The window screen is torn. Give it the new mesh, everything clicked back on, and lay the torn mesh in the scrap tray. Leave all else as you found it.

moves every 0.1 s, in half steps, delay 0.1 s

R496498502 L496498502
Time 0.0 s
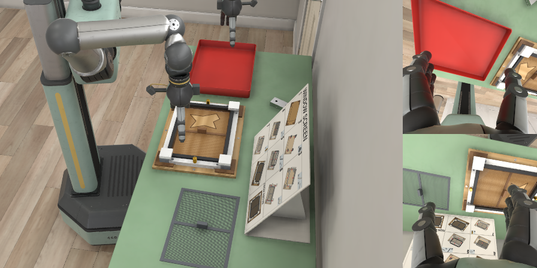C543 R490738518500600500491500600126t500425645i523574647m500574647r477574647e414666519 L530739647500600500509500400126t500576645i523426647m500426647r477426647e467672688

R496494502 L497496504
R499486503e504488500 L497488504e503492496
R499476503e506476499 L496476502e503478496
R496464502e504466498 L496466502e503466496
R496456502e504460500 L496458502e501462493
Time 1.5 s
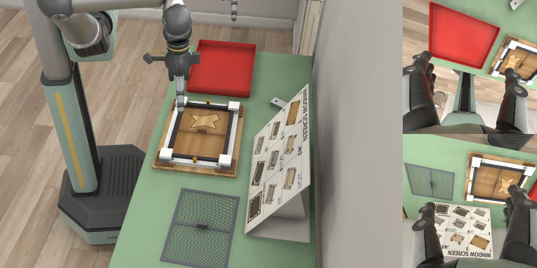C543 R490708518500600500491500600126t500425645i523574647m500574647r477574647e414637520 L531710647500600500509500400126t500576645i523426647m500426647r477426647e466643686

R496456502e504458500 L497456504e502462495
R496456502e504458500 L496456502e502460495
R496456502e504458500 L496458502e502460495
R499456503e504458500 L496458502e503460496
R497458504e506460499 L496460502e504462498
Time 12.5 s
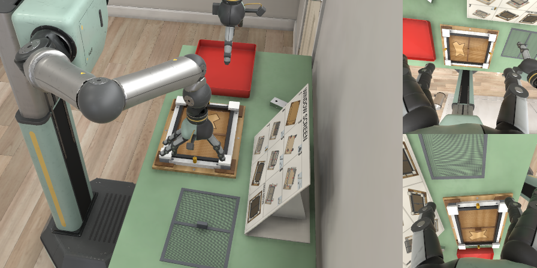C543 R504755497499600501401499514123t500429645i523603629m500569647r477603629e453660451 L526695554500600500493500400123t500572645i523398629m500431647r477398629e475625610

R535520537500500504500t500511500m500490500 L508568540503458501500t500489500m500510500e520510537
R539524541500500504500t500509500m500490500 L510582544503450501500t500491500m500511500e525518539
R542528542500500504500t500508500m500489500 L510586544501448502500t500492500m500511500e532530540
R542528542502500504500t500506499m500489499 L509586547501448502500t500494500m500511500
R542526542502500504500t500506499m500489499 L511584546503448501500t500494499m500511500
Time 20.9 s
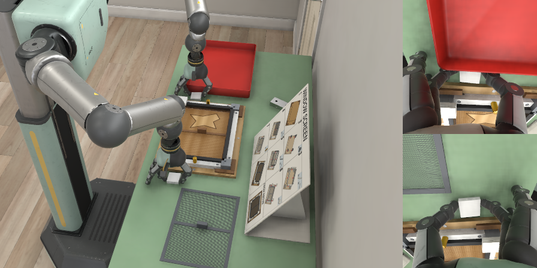C543 R483790502500600500401500514038t500471645i523578645m500527647r477578645e453679447 L498790615500600501599500486038t500530645i523420644m500474647r477420644e487678675

Rt500493500i500508496m500508500r500508496 Lt500507500i500493496m500492500r500493496
Rt500493500i500514492r500514492 Lt500507500i500487492m500492500r500487492
Rt500496500i500519488r500519488 Lt500504500i500486492m500494500r500486492
R500500500i500513491m500502500r500513491 Lt500501500i500487491r500487491
Ri500511492r500511492 Li500489492r500489492
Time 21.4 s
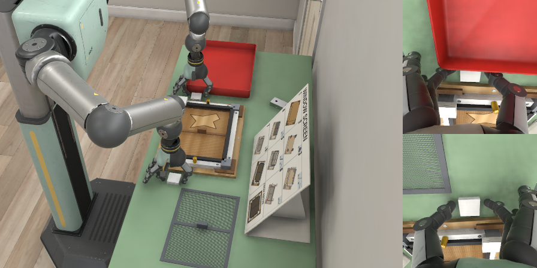C543 R483790502500600500401500514051t500465645i523590639m500533646r477590639e453679447 L498790615500600501599500486051t500536645i523409639m500467646r477409638e487678675

Ri500507494r500507494 Li500492493r500492493
R498498501i500505496r500505496
hold
R498488501i500502499r500502499 L498488501
R497468499 L498470501i500499499r500499499
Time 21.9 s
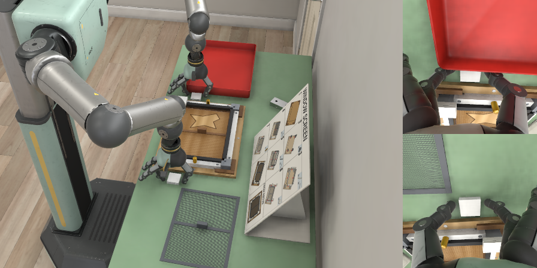C543 R483790502500600500401500514052t500465645i523602630m500534646r477602630e453679447 L498790615500600501599501486052t500536645i523398630m500466646r477398630e487677675

R495446504 L496446497
R492426511 L492424493
R486426531e505456511 L478426477
R474446561e531464534 L459446451e516468464
R470472576498500501500 L450470437e529478444
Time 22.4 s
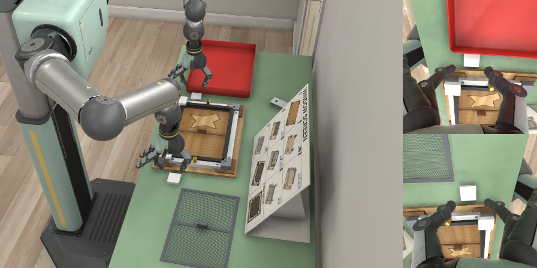C543 R481774507500600500401500514052t500465645i523603629m500534646r477603629e453669449 L494774611500600501599500486052t500536645i523398629m500466646r477398629e487668674

R471494574 L453492438e532492441
R476510558 L462510452e527506450
R485520534 L476520472
R490518516 L485520487
R494508507
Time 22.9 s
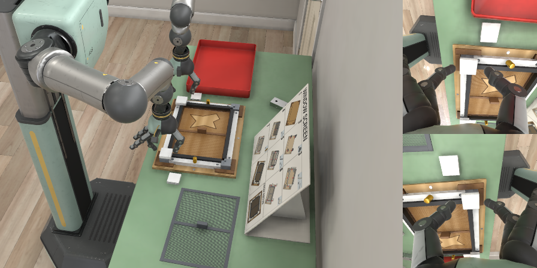C543 R475775523500600500401500514052t500465645i523603629m500534646r477603629e463671459 L485775599500600501599501486052t500536645i523398629m500466646r477398629e493669662

hold
hold
hold
R500518500 L498508501
R502536499t500502500m500499500 L498518501
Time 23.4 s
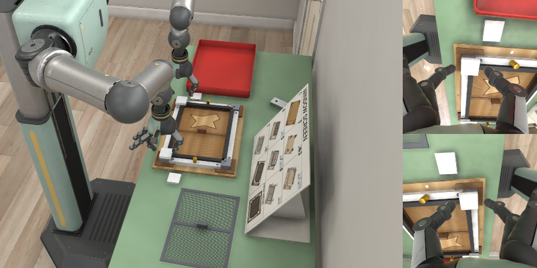C543 R475776523500600500401500514052t500465645i523603629m500534646r477603629e463671459 L485775598500600501599500486052t500536645i523398629m500466646r477398629e493670662

R500530500t500505500m500495500 L498524501498498501500
R498514501 L500524500t500498500m500501500
R498504501t500505500m500495500 L498520501t500495500m500505500
Rt500505500m500495500 L496512502
Rt500505500m500495500 Lt500495500m500505500
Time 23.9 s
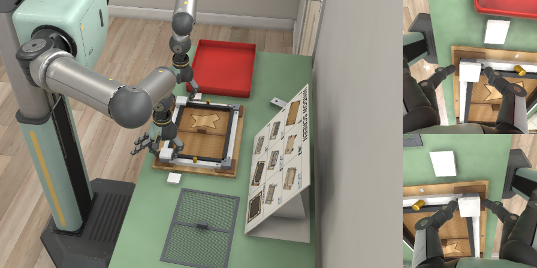C543 R475782523500600500401500514044t500469645i523603629m500530646r477603629e464675460 L485781598499600500599501487050t500535645i523398629m500467646r477398629e493674662

Rt500505500m500495500 Lt500495500m500505500
Rt500499500m500495500 Lt500495500m500505500
R498498501500502500500t500504499i500499501m500494499r500499501 Lt500495500m500505500
R496498502500512500500t500509497i500496503m500486496r500496503 Lt500501500m500505500
R496498502500522500500t500515496i500494505m500481494r500494505 L497498499500498500500t500497499i500500501m500505499r500500501
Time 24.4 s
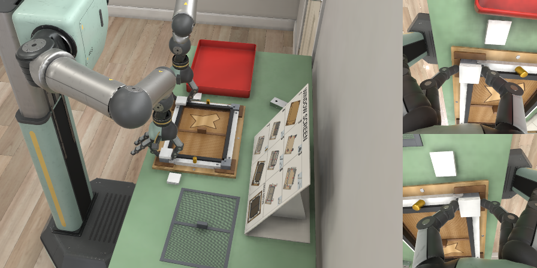C543 R475782523500600500401500515037t500471645i523603629m500526647r477603629e464675460 L485782599499600500599501487037t500529645i523398629m500474647r477398629e493674662

R496498502500526500500t500514496i500494505r500494505 L497498499500488500500t500492498i500503503m500512497r500503503
R496498500500522500500t500515496i500494505m500481494r500494505 L496500500500478500500t500486496i500506505m500518494r500506505
R496498500500512500500i500494505r500494505 L496500500500476500500t500486496i500506505m500518494r500506505
R498496501t500514496i500493505r500493505 L496498500500478500500t500485496i500506505m500519494r500506505
R498486501500494500500i500494504r500494504 L498496501500486500500i500506505r500506505
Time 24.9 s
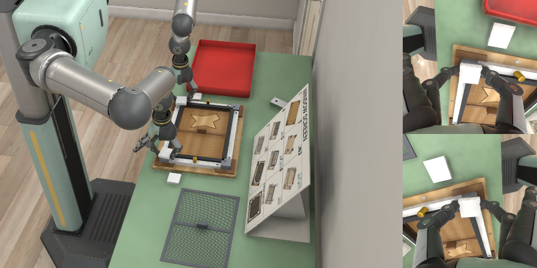C543 R475782523500600500406500533034t500473645i523594637m500525646r477594637e464676459 L484782598499600500600501502034t500528645i523403633m500476646r477403633e493675662

R500478500499484498500 L498494501500498500500i500507505r500507505
R499468498499476498500i500496502r500496502e496472500 L498486501500508500500i500507505r500507505
R499464498500472500500i500496502r500496502e493470494 L500478500500516500500i500507504r500507504
R500476500500482500500i500495503r500495503e495482494 L500468500500524500500t500487496i500507504m500520493r500507504
R498492501i500495503r500495503e500494500 L500464500500526500500
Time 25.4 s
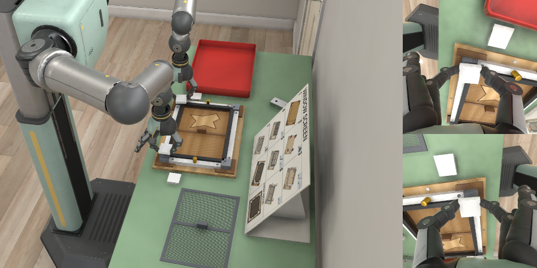C543 R475775523500600500401500517034t500473645i523586641m500525646r477586641e463671459 L485779598499600500600501500034t500527645i523411640m500475647r477411640e493673662

L501476502500518500500i500506503r500506503
hold
L498498501i500505502r500505502
hold
R497498499 Li500503501r500503501
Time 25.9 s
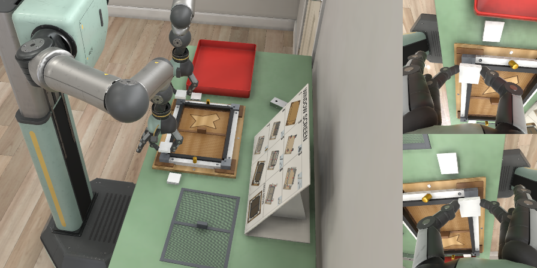C543 R475774523500600500401500515034t500473645i523582644m500525646r477582644e463670459 L485774599499600500599501487034t500527645i523421644m500475646r477421644e492670663

R493490490 L495490509
R485484478 L492484521
R474486459 L485486543501500497500e479486541
R464496442500498500500 L481494562
R461514436 L480504569
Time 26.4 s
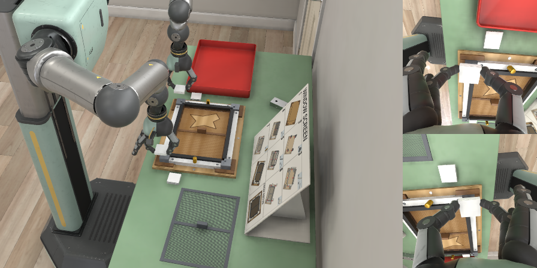C543 R471772514500600500401500514034t500473645i523582644m500525646r477582644e455669450 L482772607500600500599500487034t500527645i523422645m500475646r477422645e488668672

R464534442 L481516567
R478552462 L488530545
R490564483e496536491 L494542520
R497558495e512530506 L498550505
R500544500 L500550500
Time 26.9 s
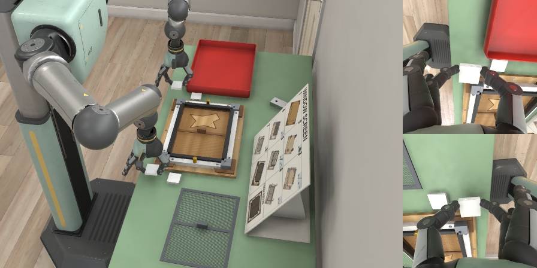C543 R465785505500600500401500514034t500473645i523582644m500525646r477582644e448677443 L480780617500600501599501487034t500527645i523422645m500475646r477422645e482673682

R498528501 L498544501
R496512502t500510497m500485495 L496536500t500490497m500515495
Rt500503499m500495499 L496524500t500497499m500505499
R498500501t500499500m500501500 L497512499t500501500m500499500
L500504500
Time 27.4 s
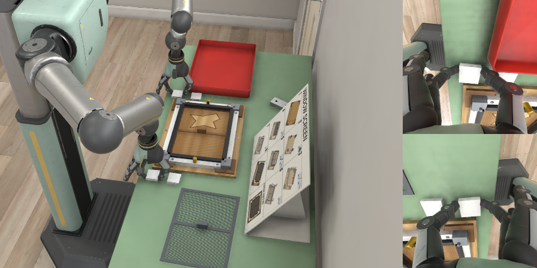C543 R465790505500600499401500514036t500472645i523582644m500525647r477582644e449681444 L480790617500600501599501487036t500528645i523422645m500475647r477422645e484680680

Rt500499500 Lt500501500
Rt500499500m500501500 L498500501500500500500t500501500m500499500
Rt500497500m500502500 Lt500503500m500497500
Rt500493500i500507496m500508500r500507496 Lt500507500i500492496m500492500r500492496
Rt500493500i500512493m500509500r500512493 Lt500509500i500486493m500490500r500486493
